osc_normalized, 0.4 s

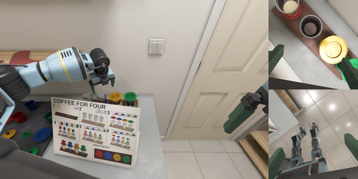R 300 -197 414, 0 0 -100, -14 -99 0, 110. L 570 325 215, 19 20 -96, 74 -67 0, 104. Base. Head 15 40. Camera 135 22 620, 74 20 -64, 26 -97 0

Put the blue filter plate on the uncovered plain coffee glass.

[0.000, 0.000, 0.000, 0.000, 0.000, 0.000, -1.00, -0.394, 0.285, 0.334, 0.007, -0.012, 0.039, -0.89, 0.000, 0.000, 0.000, 0.000, 0.000]
